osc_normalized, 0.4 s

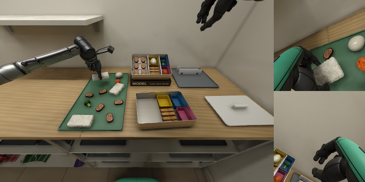R 526 -220 362, 57 0 -82, 82 0 57, 14, tips 15 32 124, 24 62 126, 7 62 125, -10 40 66, -21 40 59. L 649 225 86, 0 0 -100, -94 -34 0, 31, tips 15 -14 125, 15 -76 125, 6 -44 68, -10 -41 61, -21 -41 56. Base. Head 0 34. Camera 154 0 400, 74 -1 -67, -1 -100 0

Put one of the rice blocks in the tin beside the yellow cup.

[0.000, 0.000, 0.000, 0.000, 0.000, 0.000, 0.69, 0.000, 0.000, 0.000, 0.000, 0.000, 0.000, 0.000, 0.000, 0.000, 0.000, 0.000, 0.000, 0.000, 0.000, 0.000, -0.286, -0.427, 0.011, -0.006, -0.005, -0.122, 0.68, 0.006, -0.008, -0.005, 0.000, 0.000, 0.000, 0.000, 0.000, 0.000, 0.000, 0.000, 0.000, -0.002, 0.000, -0.007, 0.000, 0.000, 0.000, 0.000, 0.000]
